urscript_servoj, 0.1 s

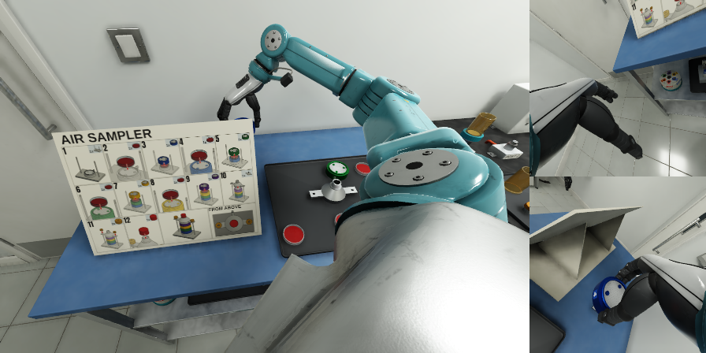R joints 61 73 -38 84 104 -79 -44, 491 -442 1033, 0 0 -100, 65 76 0, 67, tips 15 3 125, 21 85 125, 4 86 125. L joints 5 10 -13 144 0 -107 16, 364 196 892, -6 0 -100, -100 0 6, 96, tips 15 12 123, 21 -106 124, 4 -106 125. Torso joints 303. Base. Head -53 46. Camera 119 -64 1360, 42 -55 -72, -80 -61 0
servoj([1.0716, 1.2739, -0.6634, 1.4586, 1.8115, -1.3803, -0.7664]) # right
rq_move(78) # right
set_thumb([0.015, 0.003, 0.125]) # right
set_index([0.021, 0.085, 0.125]) # right
set_middle([0.004, 0.086, 0.125]) # right
servoj([0.0839, 0.1740, -0.2182, 2.5152, 0.0077, -1.8641, 0.2790]) # left
rq_move(0) # left
set_thumb([0.015, 0.012, 0.123]) # left
set_index([0.021, -0.106, 0.124]) # left
set_middle([0.004, -0.106, 0.125]) # left
set_torso([0.303])
set_base([0.000, 0.000, 0.0000])
set_head([-0.9191, 0.8005])

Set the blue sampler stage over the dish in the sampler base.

servoj([1.1319, 1.2060, -0.6846, 1.4382, 1.6748, -1.3409, -0.5767]) # right
rq_move(117) # right
set_thumb([0.016, 0.019, 0.125]) # right
set_index([0.021, 0.074, 0.125]) # right
set_middle([0.004, 0.080, 0.125]) # right
